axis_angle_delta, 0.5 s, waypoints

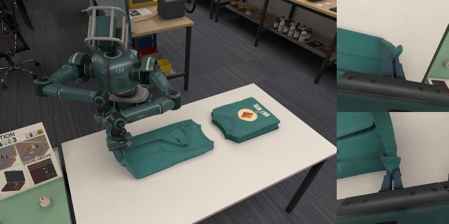R 389 57 147, 9 6 -99, 55 -84 0, 5. L 563 173 160, 17 1 -99, 55 -83 9, 6. Base. Camera 1253 500 1084, -74 -11 -66, -14 99 -1

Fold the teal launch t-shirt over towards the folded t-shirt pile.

right position: -2.4 3.6 4.6; rotation: -0.59 0.78 0.22 1.6; gripper: 0.4
left position: -2.5 3.7 4.6; rotation: 0.43 0.88 -0.20 1.5; gripper: 0.5
base: 0.0 0.0 0.0
